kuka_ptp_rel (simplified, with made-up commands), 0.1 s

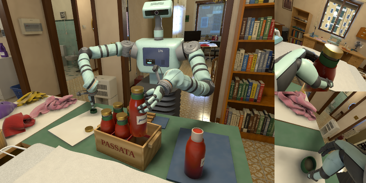R joints 77 63 -93 95 -127 121 -33, 403 -340 62, -1 2 -100, -79 -61 0, 55, tips 12 6 105, 18 73 105, 3 73 105. L joints 51 29 -20 86 43 -56 106, 689 114 267, 46 -78 -42, -86 -51 0, 58, tips 12 -5 104, 16 -74 106, 2 -76 106. Torso joints 281. Base. Camera 1214 334 534, -86 -37 -36, -38 92 -3

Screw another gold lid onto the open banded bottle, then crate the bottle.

R: PTP_REL {A1 -0.02, A2 -0.05, A3 -0.01, A4 -0.07, A5 0.00, A6 -0.01, A7 -0.02}
R: GRIP(55.0)
L: PTP_REL {A1 -0.12, A2 0.01, A3 -0.05, A4 -0.04, A5 -0.07, A6 0.19, A7 -0.06}
L: GRIP(43.5)
